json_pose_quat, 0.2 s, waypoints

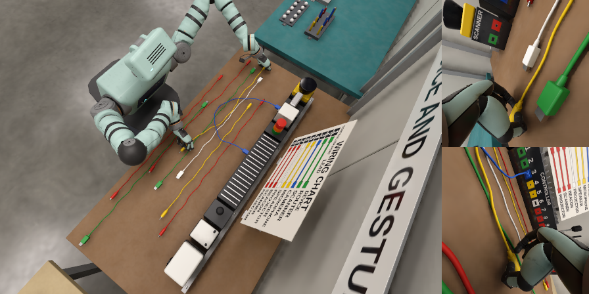R 456 -116 4, 11 -41 -91, 99 0 12, 10, tips 14 23 91, 15 55 92, 5 37 57. L 505 535 0, 2 41 -91, -100 -1 -2, 2, tips 14 -28 90, 15 -49 91, 5 -38 53. Base. Camera 778 -371 1025, -17 33 -93, 81 58 6
{"right": {"position": [0.456, -0.116, 0.004], "rotation": [0.190, 0.699, 0.682, -0.105], "gripper": 0.010, "thumb": [0.014, 0.023, 0.091], "index": [0.015, 0.055, 0.092], "middle": [0.005, 0.037, 0.057]}, "left": {"position": [0.505, 0.535, 0.000], "rotation": [0.154, -0.695, 0.688, 0.140], "gripper": 0.002, "thumb": [0.014, -0.028, 0.090], "index": [0.015, -0.049, 0.091], "middle": [0.005, -0.038, 0.053]}, "base": [0.000, 0.000, 0.000]}

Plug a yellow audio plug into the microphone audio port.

{"right": {"position": [0.456, -0.116, 0.005], "rotation": [0.187, 0.697, 0.683, -0.109], "gripper": 0.011, "index": [0.015, 0.056, 0.092], "middle": [0.005, 0.037, 0.061]}, "left": {"rotation": [0.156, -0.692, 0.691, 0.139], "gripper": 0.000, "thumb": [0.015, -0.033, 0.088], "index": [0.016, -0.044, 0.089], "middle": [0.005, -0.038, 0.054]}, "base": [0.000, 0.000, 0.001]}
